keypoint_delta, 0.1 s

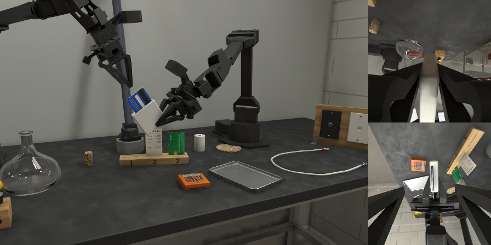R -142 59 727, 44 86 26, -46 -3 89, 66. L -70 171 780, -76 56 -34, 44 6 -89, 17. Camera 344, 0 22 98, 100 -1 0

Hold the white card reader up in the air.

R500500500498500504502500496 L500500500496499509504501491
